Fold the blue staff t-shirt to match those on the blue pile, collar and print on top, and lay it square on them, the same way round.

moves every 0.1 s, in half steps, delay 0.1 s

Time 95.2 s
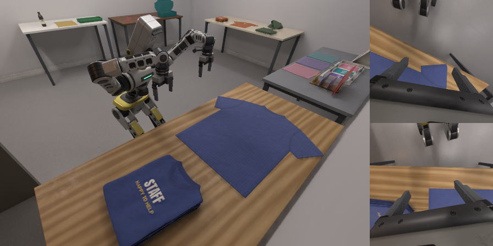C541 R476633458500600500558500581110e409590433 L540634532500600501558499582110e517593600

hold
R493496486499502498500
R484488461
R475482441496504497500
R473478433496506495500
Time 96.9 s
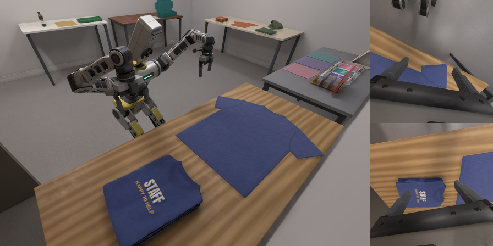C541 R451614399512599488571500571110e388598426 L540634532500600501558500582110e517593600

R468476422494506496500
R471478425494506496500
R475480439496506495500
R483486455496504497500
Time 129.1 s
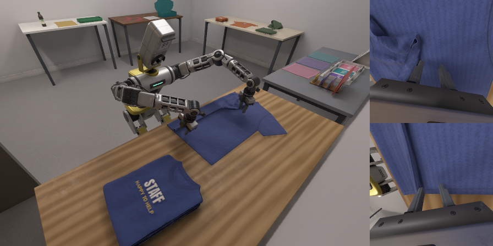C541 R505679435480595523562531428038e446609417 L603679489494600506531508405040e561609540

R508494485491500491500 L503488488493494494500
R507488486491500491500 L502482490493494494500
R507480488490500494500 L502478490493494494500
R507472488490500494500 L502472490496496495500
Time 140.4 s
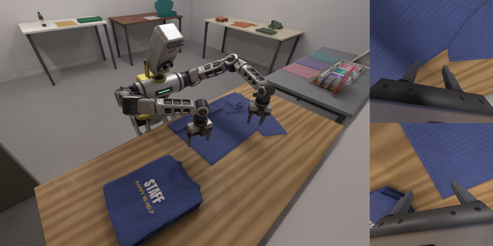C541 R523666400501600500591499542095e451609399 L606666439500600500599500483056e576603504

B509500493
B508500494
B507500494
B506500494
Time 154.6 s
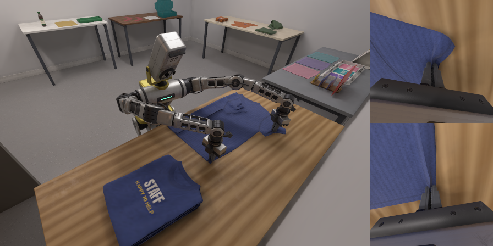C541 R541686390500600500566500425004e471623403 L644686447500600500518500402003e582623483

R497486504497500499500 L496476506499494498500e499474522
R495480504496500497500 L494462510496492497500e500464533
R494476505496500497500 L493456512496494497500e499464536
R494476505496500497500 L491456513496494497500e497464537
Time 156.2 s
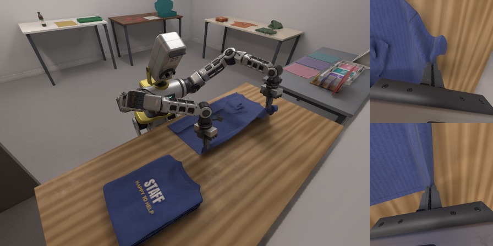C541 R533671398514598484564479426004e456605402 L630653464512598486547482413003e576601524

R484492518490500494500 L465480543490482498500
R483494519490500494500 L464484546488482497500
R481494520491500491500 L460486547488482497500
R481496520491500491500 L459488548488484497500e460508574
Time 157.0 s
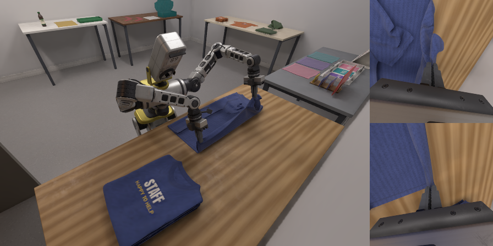C541 R526669406525592471561462430004e447596405 L614648483523594474565465432003e561602555

R484504518492500493500 L461518545490482502500
R484508518491500491500 L461524545490484502500e455528554
R484508518491500491500 L463528544490484502500e463548557
R484510518490500494500 L466530540491484500500e465552552
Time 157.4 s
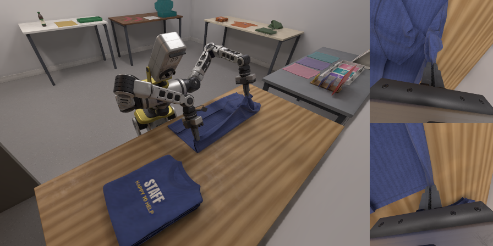C541 R523670410530589465558454433004e444592408 L605652492526592470573461444003e551606567

R485512516491500495500 L468532535492484502500e463548544
R487512515492500493500e499482522 L471532532492484502500e465546539
R487512515492500493500 L474532530492486502500e467546533
R489510514493500494500 L477534526492488502500e470548530
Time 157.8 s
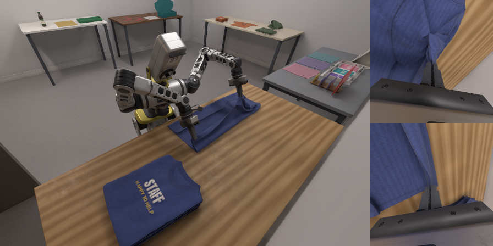C541 R520673413534585460556447436003e443588412 L599659500529590467579458456003e543617577

R490514511493500494500 L479538525493490503500e471550527
R491514509493500494500 L480540523495490503500e472550524
R492514511493500494500 L482540522494490501500e471548518
R492516511493500494500 L484538518494490501500e473552517
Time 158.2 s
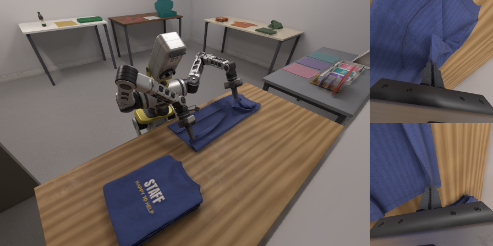C541 R517675416538581456554442439003e445586416 L594667505531588464583457464003e536628582

R493516508495500494500 L486538518495492503500e476550514
R494516507495500494500 L487538515496492502500e478546510
R496514506495500494500 L488536512496492502500e474534510
R497508504 L493522508
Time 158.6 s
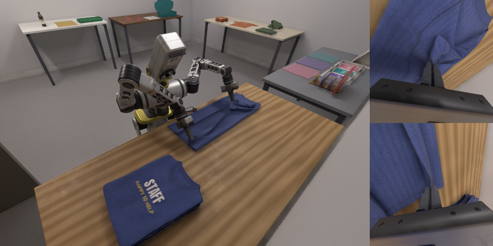C541 R516679417541578453551437441003e447586418 L591675509532587463585456471003e531638586

L497508504498498501500
hold
R500500500498500501500
hold
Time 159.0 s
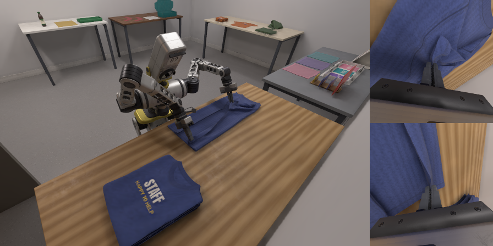C541 R516679418542577452550436442003e448586419 L591677509532587462586456473003e528640586

R500500500
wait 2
R501494497503500501500 L503492496507498497500e516496497
R504488494504500505500 L507482492514498493500e536490492
R507484492507500506500 L510476489519498493500e552492489
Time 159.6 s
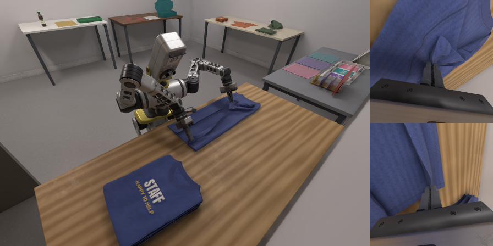C541 R516679418542577452551436442003e448586419 L591676509533587464585456472003e530640586

R507484492507500506500e486496498 L513474490519496493500e555488485
R507484492507500506500 L515474489518496491500
R506482490505500506500 L514474487520496491500
R506484490507500506500 L515474484523496492500
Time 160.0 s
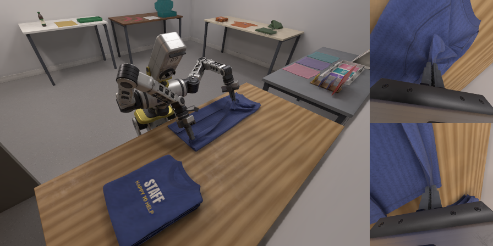C541 R517676416538581456553442439003e445585417 L593671507539589477584455468003e541637583

R508484489507500506500 L518472483524496491500e563462466
R510486489507500506500 L520470482524496491500e566466458
R510486489508500507500 L522470481524496491500
R511488486508500507500 L523470478525498493500
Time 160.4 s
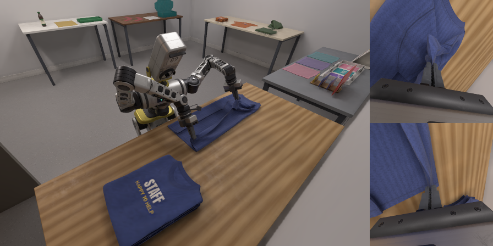C541 R519672414534585460556447436003e443587414 L597665503545589494582456463003e554629576

R511488486510500506500 L525470477525502493500e570490438
R513488485510500506500 L525470473525508497500e562490440
R513488485508500507500 L526470470523512502500e557496438
R511490486508500507500 L526474470521514503500e554512441
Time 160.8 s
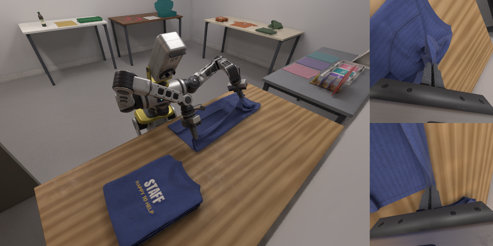C541 R522670411530589466559455433003e443589410 L602658498549587509579460454003e569627563

R510492489507500506500 L524476476517514503500e543514446
R510492489507500506500 L523478478515512504500e520478462
R511492486508500507500 L529476473520512506500e493416466
R514492482508500507500 L534472464522516505500e476380454
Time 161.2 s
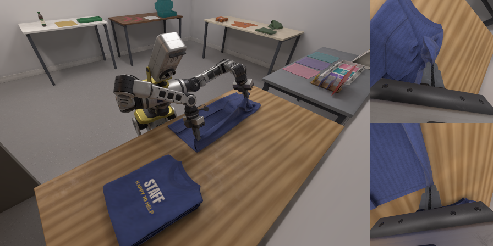C541 R524668408525592471561462430003e444592408 L607653493546587516576470442003e578627553

R516496482509500509500 L537476456523518507500e472384440
R516498483511500508500 L539480457523520507500e482414433
R516500482511500508500 L539490455519520507500e495448434
R517502481510500506500 L537498456515522508500
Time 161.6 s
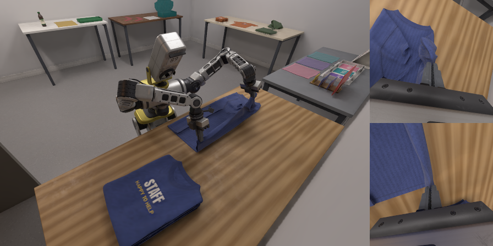C541 R527667404519595477563470428003e447596405 L615648485544586526569486429003e573605540

R517506481508500507500 L539506455510524511500
R517510481509500509500 L540512454506526513500
R517512481509500509500 L538520453504524514500
R517514479510500506500 L538524453504524514500
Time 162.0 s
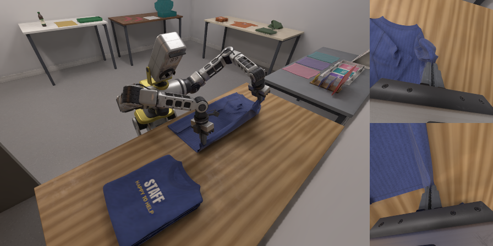C541 R531668400514598484564479426003e452601403 L623649475542587526557497418003e575601529

R517516481510500506500 L539526455504524514500
R517516481508500507500 L536528459501524513500
R516516483508500507500 L532532460500522513500
R513518485508500507500 L530532461500520513500
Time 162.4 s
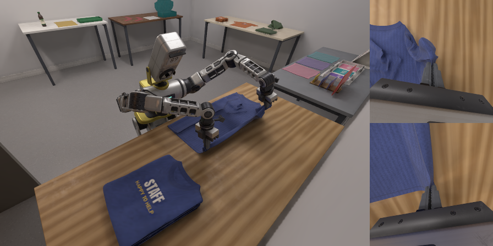C541 R535671396508599491565487425003e458607402 L631655466537590522542505410003e579603519

R511518486507500506500 L529536464496518515500
R512518488505500506500 L529540467494514516500
R511520490505500506500 L525544468492512517500
R509522491504500505500 L521548470492512517500
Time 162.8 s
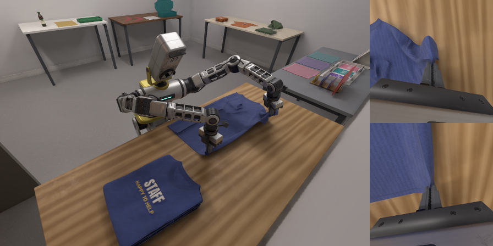C541 R537675393504600496566494425003e464613402 L637663458528595516530507405003e582608510

R506520490506502504500 L520548473493512514500
R507518492506500504500 L518542478494510511500
R505512496504500503500 L511526486496506506500
L505510496497502504500
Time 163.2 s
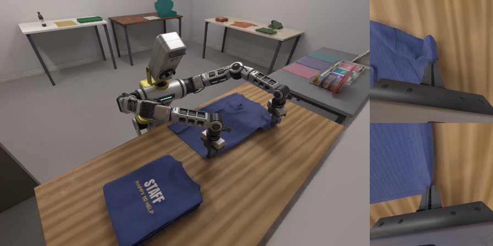C541 R539679391500600500565500424003e468618403 L642673453518598509522505402003e585615503

hold
L498500501
hold
hold
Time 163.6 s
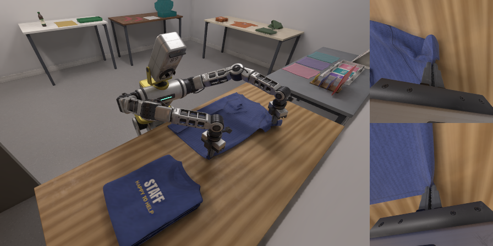C541 R539679391500600500565500424003e468619403 L642674452517598508521504402003e585616502

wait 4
L500500500500502500500
hold
hold
hold
R498496501497500499500 L495494504502496495500
R495494504496500497500 L492488511505494491500
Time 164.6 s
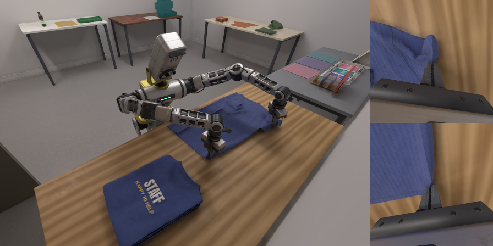C541 R539679391500600500565500424003e468619403 L642674452517598508520505402003e585616502

R493490508496500495500 L489482514504492489500
R494490510496500495500 L488482517504490489500
R494490507494500496500 L486482518506490489500
R493492508493500494500 L487482519507490488500
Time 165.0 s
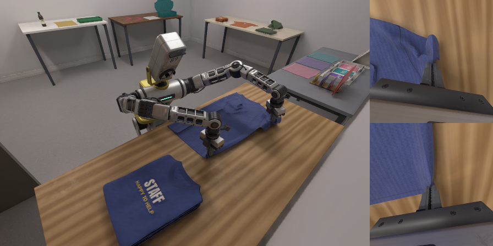C541 R538678392503600497565495424003e465615402 L640671455524596512526505404003e584612506

R493492508495500494500e480474500 L487482519507490488500
R492490511495500494500 L485482520505490487500
R492492511493500494500 L483484521505488487500
R492494511493500494500 L484484523507488486500
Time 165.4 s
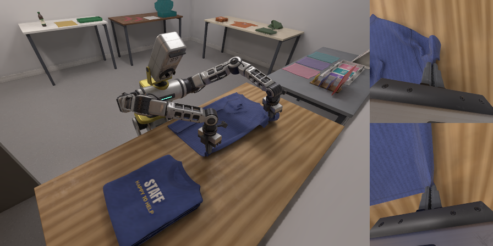C541 R537676394507599492565489425003e461610402 L637667459532593518534507406003e582608510

R490494511493500494500 L483484521505488487500
R490494511493500494500 L483484521501486488500
R490494511493500494500 L482486524498482490500
R488494512492500493500 L482484524496482491500
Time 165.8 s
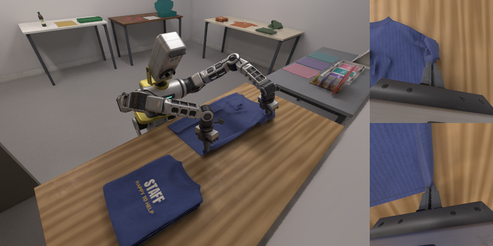C541 R535674397512598486564482426003e457606403 L633663463539589524543505410003e580605514

R489494514492500493500 L482484524495482489500
R487494515492500493500 L482486524495480489500
R489496514490500494500 L483488526493480490500
R489496514490500494500 L483488526494480492500
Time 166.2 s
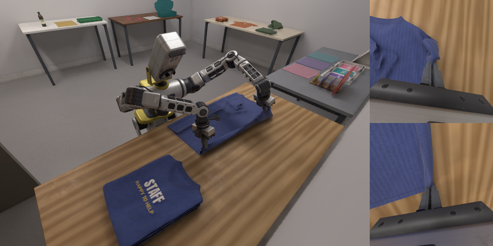C541 R532673400517597481563474427003e453602403 L630660468542587526555498417003e579603520

R487498515492500493500 L481490526493480490500
R487498515492500493500 L480494527493480490500
R489498514492500493500 L480498527490482494500
R491498513492500493500 L481502529487484495500
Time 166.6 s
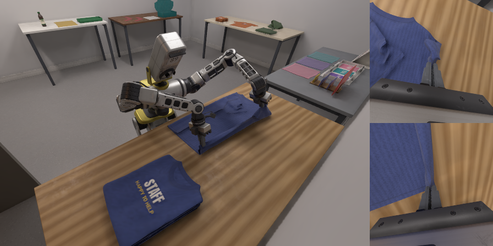C541 R530673403522594475562466429003e450598405 L626658474545585528566489426003e577603526

R488502512492500493500 L480504527485486496500e502528552
R489502514490500494500 L478504528483486497500e501534555
R489502514490500494500 L478506528483486497500e501534553
R489504514492500493500 L479508530483486497500e498536552
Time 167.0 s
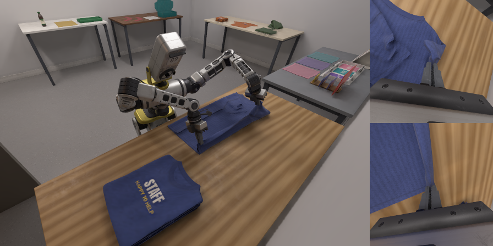C541 R527673405527591469560459431003e448594408 L621659480545586523573479435003e577608537

R490504511492500493500 L479508530483486497500
R490506511493500494500e497482521 L479508530483486497500
R491504513493500494500 L477508531483486497500e489534547
R490504511492500493500 L475510532485486496500e484526545
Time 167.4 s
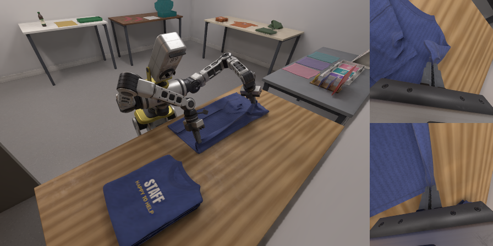C541 R525674408531588464558452434003e447590412 L617660486545588516578469446003e577617548

R490504511492500493500 L474510530483490497500e475520550
R492504511492500493500 L476512529483494497500
R492506511493500494500 L475514532483494497500
R491506509493500494500 L473516532481494498500
